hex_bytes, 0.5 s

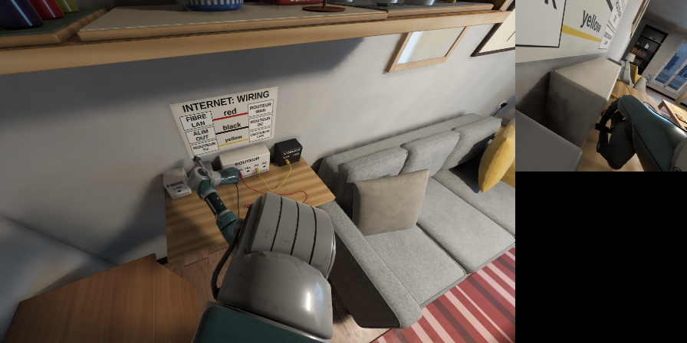R -123 653 541, 8 93 35, 87 -24 42, 0, tips 12 38 105, 18 57 109, 7 45 63, -10 43 56, -22 42 51. Base. Head -75 48. Camera 690, 0 74 67, 100 0 0

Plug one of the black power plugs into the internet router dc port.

7D77F78158017F67FEFFF7876B28EC7A196A9258008008008008008008008008008077F8805800800
